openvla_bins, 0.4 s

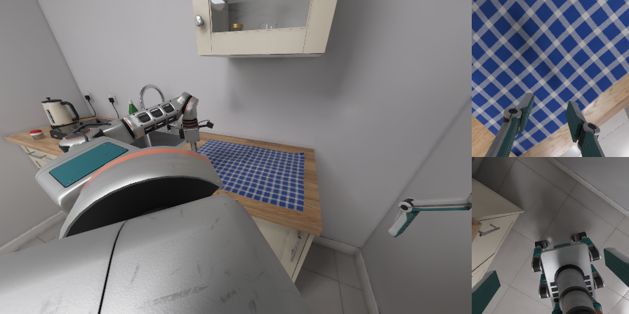R 316 172 220, 0 86 51, 41 47 -78, 144. L -192 17 762, 0 86 51, 26 49 -83, 50. Camera 1392, 0 -86 -51

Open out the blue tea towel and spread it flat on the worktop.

128 128 128 128 128 128 255 129 126 127 128 128 128 89
